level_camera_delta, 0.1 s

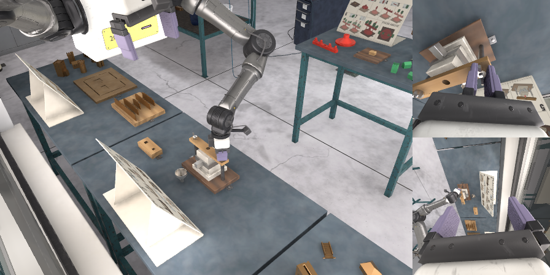R -125 262 657, 13 99 0, -71 9 -70, 94. L 7 869 1012, 0 100 0, 7 0 -100, 16. Base. Camera 1016, -4 61 79, 100 6 0

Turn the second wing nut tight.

R500500500 L499500500500518500484 B500500500
